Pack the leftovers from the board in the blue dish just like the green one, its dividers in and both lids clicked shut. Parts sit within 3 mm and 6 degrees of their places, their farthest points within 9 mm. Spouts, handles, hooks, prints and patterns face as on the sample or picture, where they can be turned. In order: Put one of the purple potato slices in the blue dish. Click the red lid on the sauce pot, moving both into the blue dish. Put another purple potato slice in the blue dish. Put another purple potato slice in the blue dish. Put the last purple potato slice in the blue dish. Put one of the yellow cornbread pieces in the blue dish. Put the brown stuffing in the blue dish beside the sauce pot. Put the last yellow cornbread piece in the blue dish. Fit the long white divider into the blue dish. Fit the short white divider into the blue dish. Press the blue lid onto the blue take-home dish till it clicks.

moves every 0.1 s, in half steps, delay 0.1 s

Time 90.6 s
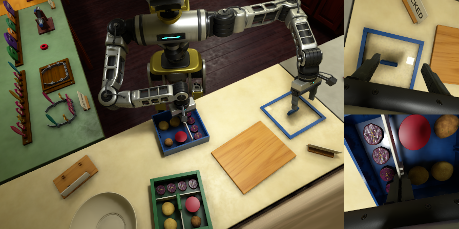C558 R493723379501600500405501468003e421673378 L623703381516594470412500452086e612648470

R500534500
R500538500502500502500
R500534500
R500526500
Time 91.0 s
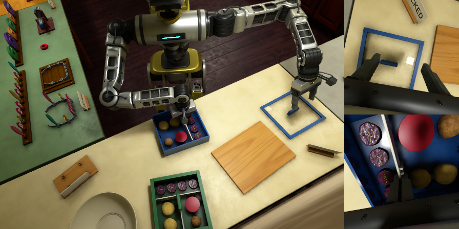C558 R493729379500600500405500468003e421675379 L623703381516594470412500452086e612648470

R500518500502500500510
R500510500502500500507
hold
hold
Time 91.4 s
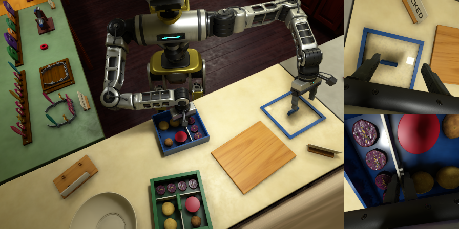C558 R493732379500600501405500468010e421676379 L623703381516594470412500452086e612648470

hold
hold
R500470500
R500440498498502500500
R496414494496510500500
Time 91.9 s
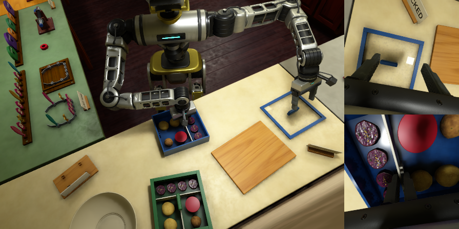C558 R493725379500600500405500468010e421674378 L623703381516594470412500452086e612648470

R487404491494518498526
R464410477492524499500e469436484
R439428462490528501500e443432490
R422456452492526503500
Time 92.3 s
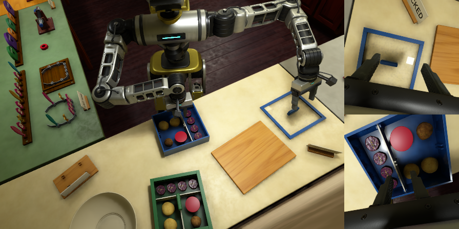C558 R484706373500600493401499487036e415661375 L623703381516594470412500453086e612648470

R412480446492524503500
R408494443492522503500
R406500443492520503500
R406500443494520502500
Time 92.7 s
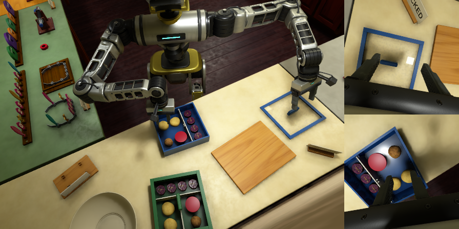C558 R467704362497599489400497501036e398658380 L623703381516594470412500453086e612648470

R406500443494520502500
R408500443492520503500
R408502443492520503500
R406500443492520503500
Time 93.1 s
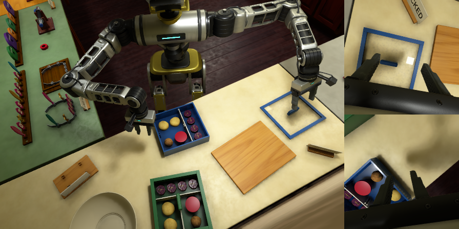C558 R446704349494599485401496517036e385657388 L623703381516594470412500452086e612648470

R406500443492520503500
R406500443492520503500
R406500443492520503500
R406498443492522503500
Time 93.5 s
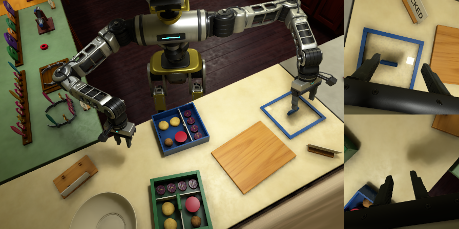C558 R426704337489598481405496532036e377655394 L623703381516594470412500452086e612648470

R408498445492522503500
R408500445492520503500
R406500443492520503500
R406500443492520503500
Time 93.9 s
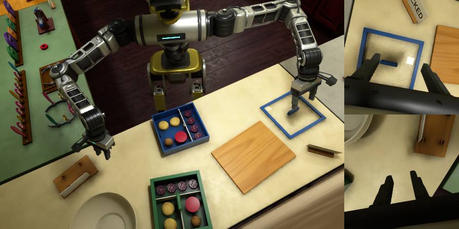C558 R405704325485596478411497546036e374655397 L623703381516594470412500452086e612648470

R406498443492520503500
R408498445492520503500
R408504445490522503500
R414518446490524505500
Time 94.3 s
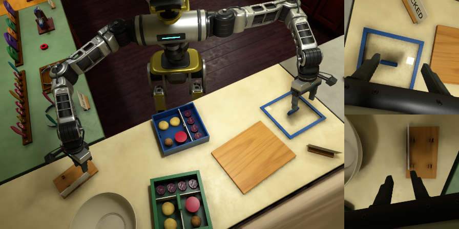C558 R385704313480595475420498560036e376654395 L623703381516594470412500452086e612648470

R422534454490524505500
R450546470492518505500
R477546486496512502500
R496528494498506502500
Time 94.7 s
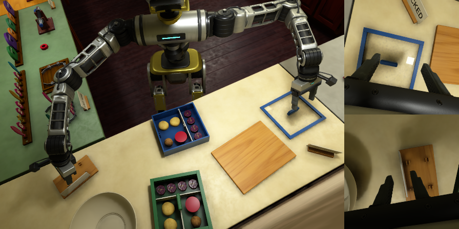C558 R373713306474593474429500570036e380657392 L623703381516594470412500452086e612648470

R502510498
hold
R500500500
R500504500
R500526500500502500500
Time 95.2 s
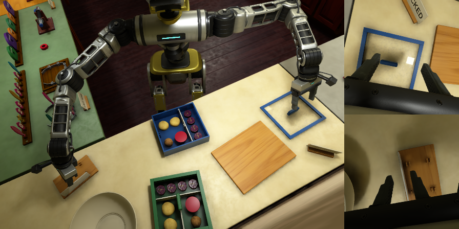C558 R373714306473593474430499571036e381658392 L623703381516594470412500452086e612648470

R502548500
R502558500
R502556500498500500500
R500542500
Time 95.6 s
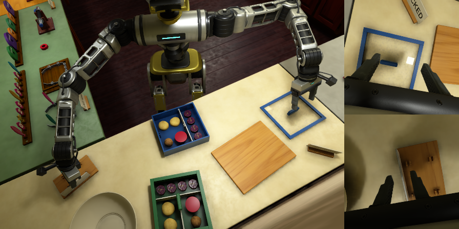C558 R373724306473593474430499572036e383663391 L623703381516594470412500452086e612648470

R500524500
R502510500
R502504500
hold
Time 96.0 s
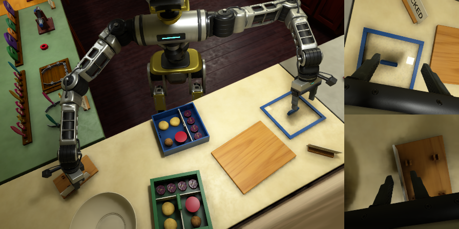C558 R373729306473593474430500572036e383664391 L623703381516594470412500452086e612648470

hold
R500498500500500500464
hold
hold
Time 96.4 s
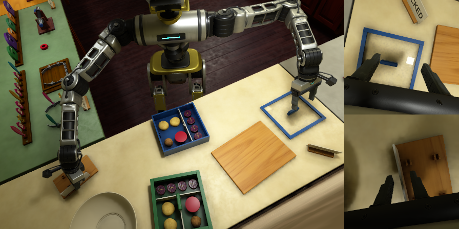C558 R373729306473593474430500572006e383664391 L623703381516594470412500452086e612648470

hold
hold
hold
R500476500500498500500
R502450500500492500500
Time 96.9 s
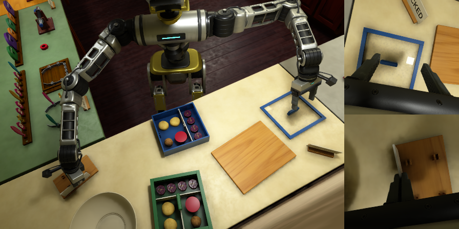C558 R373727306473592473430500571003e383663391 L623703381516594470412500452086e612648470

R508440501500480498500
R514446505500468500500
R523454510500464500500
R531464516500462500500
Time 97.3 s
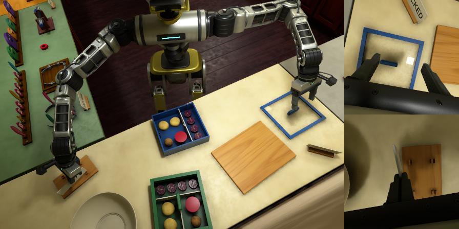C558 R376715307479592468417500556003e377659395 L623703381516594470412500452086e612648470

R538474519502462500500
R542482521502462500500
R548488525500462498500
R552494528500462498500
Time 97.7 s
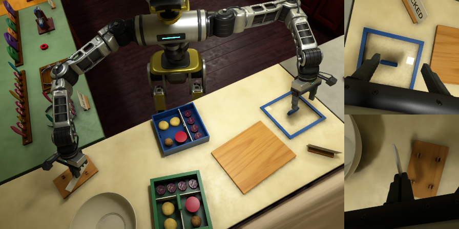C558 R385711311489593464405500530003e372657401 L623703381516594470412500452086e612648470

R556498530500462500500
R561500532500462500500
R561502534500462500500
R561500534502462500500
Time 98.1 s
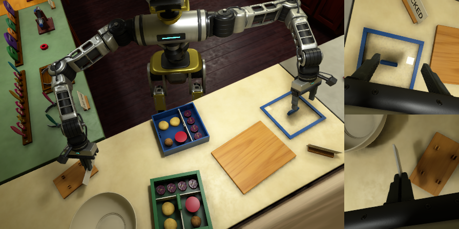C558 R398710318499592462400500502003e369657405 L623703381516594470412500452086e612648470

R561500534502462500500
R561500534500462500500
R561502536500460498500
R561500536500460498500
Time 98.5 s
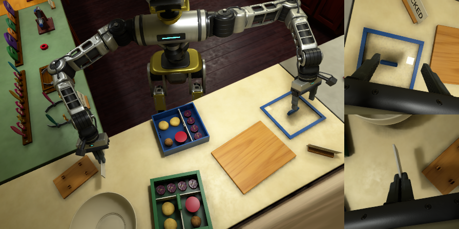C558 R413711327512593464405500469003e367658407 L623703381516594470412500452086e612648470

R561500534500462500500e500492498
R561500534500462500500e502494496
R561500536502462500500
R561500536502462500500
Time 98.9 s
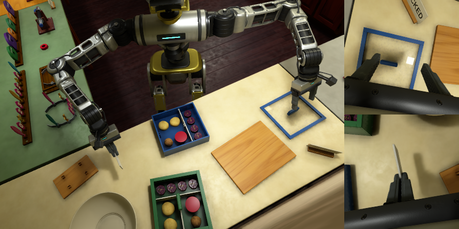C558 R424711333520593468416500446003e368657407 L623703381516594470412500452086e612648470

R561500536500462500500
R561500536500462500500
R559500538500462498500
R559500538500462498500
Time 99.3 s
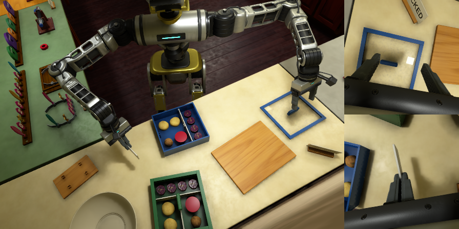C558 R437710341528593475434500425003e369658404 L623703381516594470412500452086e612648470

R559500536500462500500
R561500536502462500500
R559500536502462500500
R559500538500462500500
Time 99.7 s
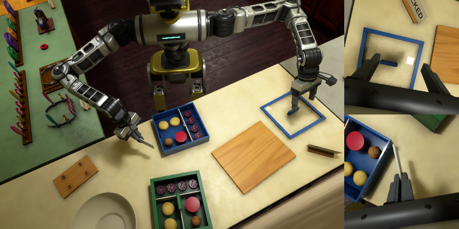C558 R450711349534593485458500409003e373660400 L623703381516594470412500452086e612648470

R559500538500462500500
R557500536500462500500
R557500536500462500500
R557500538500462500500
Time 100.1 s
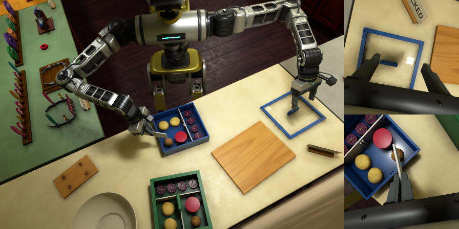C558 R463711357537593495486500401003e379662394 L623703381516594470412500452086e612648470

R555500536500462500500e534500469
R551502532500462498500
R544504529500462498500
R538506527500464500500
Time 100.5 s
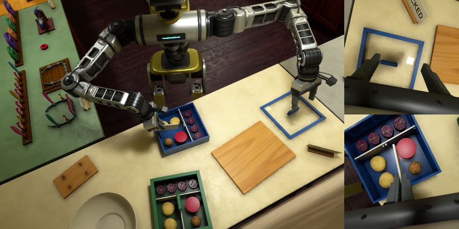C558 R474711364538593505515500401003e386663388 L623703381516594470412500452086e612648470

R534514524500468500500
R528522520500474500500
R517518513
R506506504500496500500
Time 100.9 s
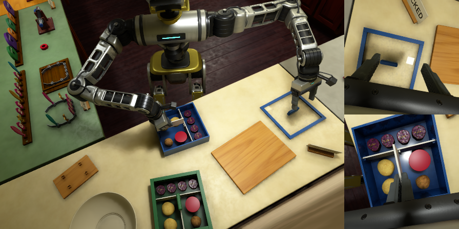C558 R480715369536593512533500405003e392665385 L623703381516594470412500452086e612648470

hold
hold
R498506498500502500500
R498514498
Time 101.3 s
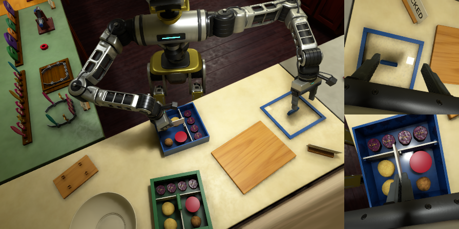C558 R480715369536593512533500405003e392665385 L623703381516594470412500452086e612648470

R500520500
R500522500
R500524500
R500524500
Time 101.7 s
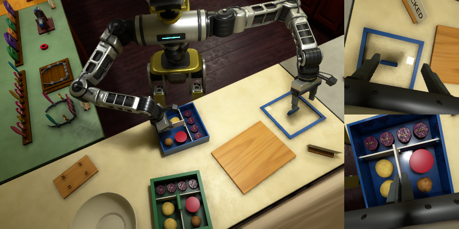C558 R480720368536593512532500405003e392667386 L623703381516594470412500452086e612648470

R500516500
R498508500
hold
hold
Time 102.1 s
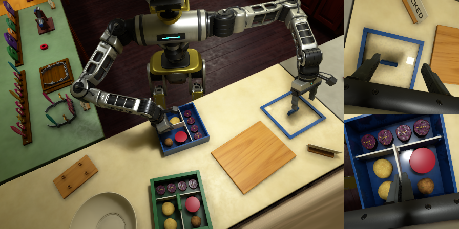C558 R480722369536593512532500405003e392668386 L623703381516594470412500452086e612648470

R500516500
R500532500
R500538500
R500534500
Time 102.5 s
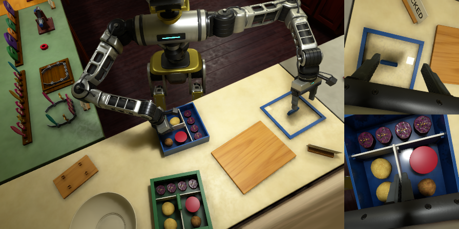C558 R480727369536593512532500405003e392671387 L623703381516594470412500452086e612648470

R500526500
R500516500500500498516
R500508500
hold
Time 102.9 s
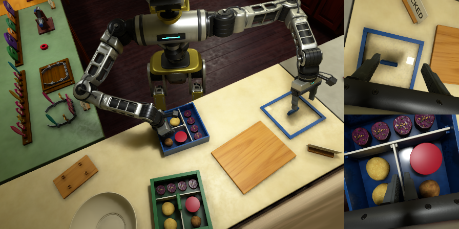C558 R479731369536592512532500405019e393672388 L623703381516594470412500452086e612648470

hold
hold
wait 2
R500472500500502500500 L507512512
R498442498500506502500 L514526523
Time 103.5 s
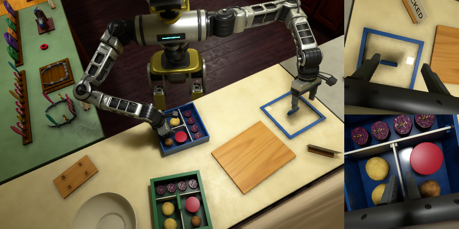C558 R480728369537592512532500405019e392672387 L624704382516594470412500453086e612648470

R489428493500516502500 L519536535498498498500
R479428488500530502540 L521540537496500498500
R466440480500536502540 L516536531496500498500
R454452473500536502532 L511528519e493508515
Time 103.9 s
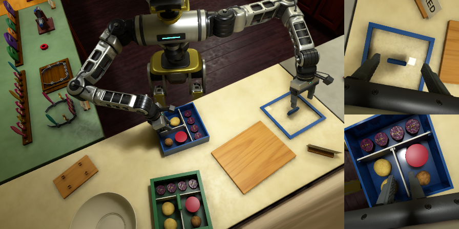C558 R475714366537593505513500401058e387665388 L628712389517593468412500452086e609648477

R441464466500538502500 L505516508
R431470463500538504500
R425472459500538504500
R425474459500536502500
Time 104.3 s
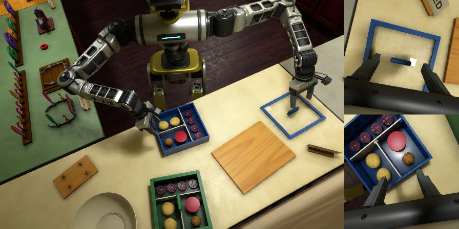C558 R461706358535594495485500401060e378660394 L628714390518593468412500452086e609649478

R435480467500530502500
R450484474500524502500
R473492486
R492498495
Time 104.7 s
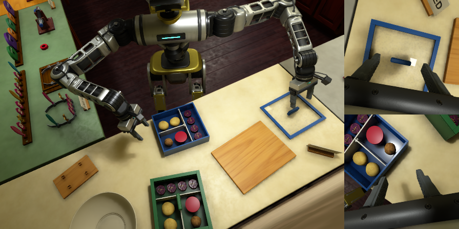C558 R450703352533594489468500405060e373657399 L628714390518593468412500452086e609649478

R500500500500500500500
hold
L498502500
L496512500
L494526500
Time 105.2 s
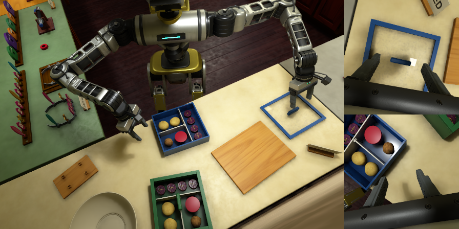C558 R450703352533594489468500405060e373657399 L628715390518593468412500452086e609649478

L494546500500502498500
L496560500
L498562500
L500556500498500500500
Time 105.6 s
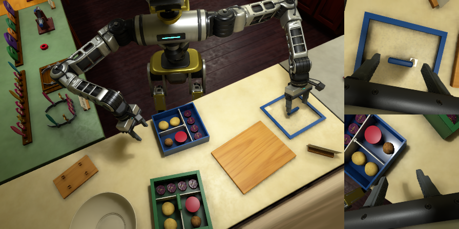C558 R450703352532594489468500405060e373657399 L627726390518593467412501453086e610648474

L500540502e503508488
L500524502
L500510500
hold
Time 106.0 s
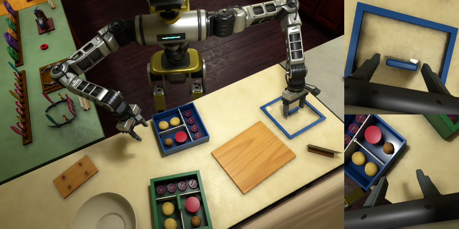C558 R450703353533594489468500405060e373657399 L627732390518593467412500453086e611649472

hold
L500500500500500500460
L500500500500500500460
L500500500500500500460
L500500500500500500490
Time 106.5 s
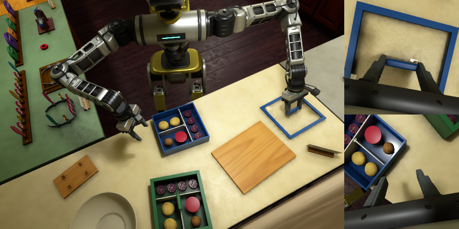C558 R450703352533594489468500405060e373657399 L627732390518593467412500453059e611649472

L500500500500500500490
L500500500500500500490
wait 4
L500470498
L498438498
L494412496500502500500
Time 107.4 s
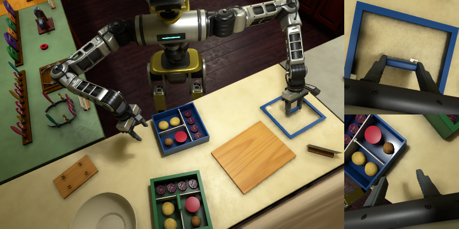C558 R450703352532594489468500405060e373657399 L627728390518593467412500453059e610648475

L487400493500504500500e492500521
Re500492498 L464406479500504500500e496504506
L441424464500504500500e507504483
L420456452500504500500
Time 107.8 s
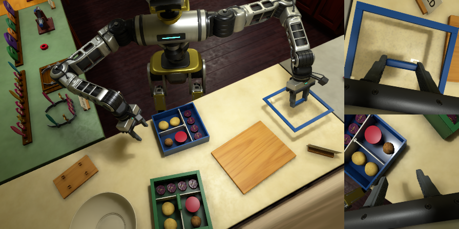C558 R450703352532594489468500405060e373656399 L622709387517593466411500455059e610649476

L410482447
L404496447500504500500
L400500451
L396500456500504502500
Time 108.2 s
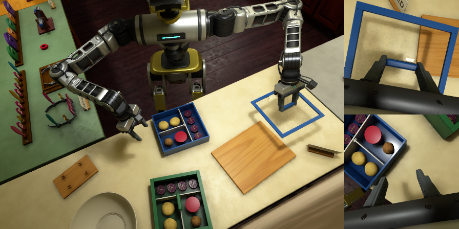C558 R450703352532594489468500405060e373656399 L602705376517593466410501457059e614646461

L397498460
L395498464498504500500
L393500468498504500500
L394500472
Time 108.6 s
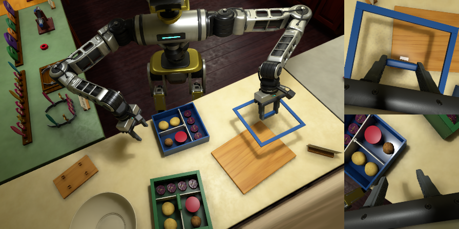C558 R450703352532594489468500405060e373656399 L577705366516592465409500460059e614645440

L392498478500504502500
Re500502500 L390498482e466490392
L391498486500504500500e456490389
L391498492500504500500e444492394
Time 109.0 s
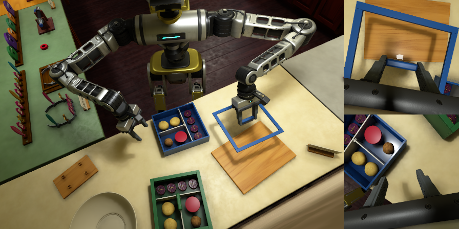C558 R450703352532594489468500405060e373656399 L553705362515593465408500462059e607644416

L390500498e436496398
L390498502500504500500e427500403
L388498506e417500408
L388500510500504502500e412502418
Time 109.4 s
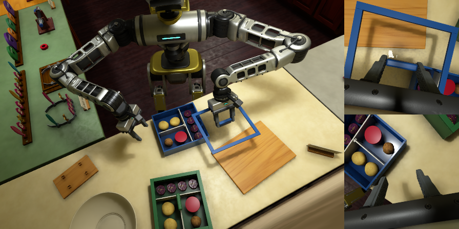C558 R450703352532594489468500405060e373656399 L532705362514593465407501464059e592643395

L389500514e406504427
L391500520500504500500e401506435
L391498524e396504444
L394502526500504500500e392508454
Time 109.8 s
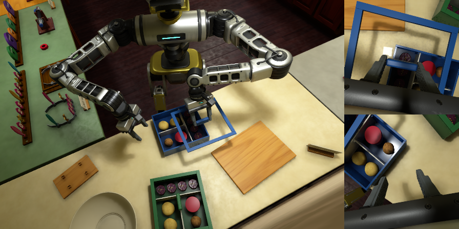C558 R450703352532594489468500405060e373656399 L509705365513593465406500465059e570644380

L400506527500504502500e397510468
L423516522
L453522514
L478516506500502500500
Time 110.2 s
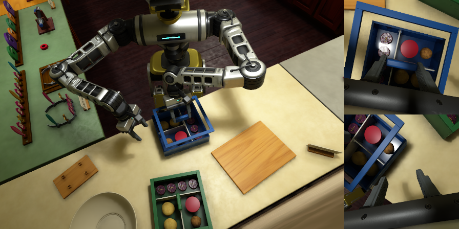C558 R450703352532594489468500405060e373656399 L490707370512593465406500467059e552647375

hold
hold
hold
L502520502498500500500
